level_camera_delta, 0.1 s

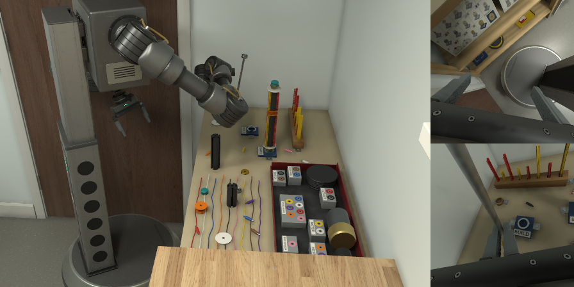R 98 875 1760, 65 63 43, 39 21 -90, 7. L -324 1006 1734, 41 89 -19, -80 25 -55, 110. Base. Camera 1814, 1 53 85, 100 -1 0

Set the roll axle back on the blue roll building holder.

R503504505487482489493 L500500500 B500500500
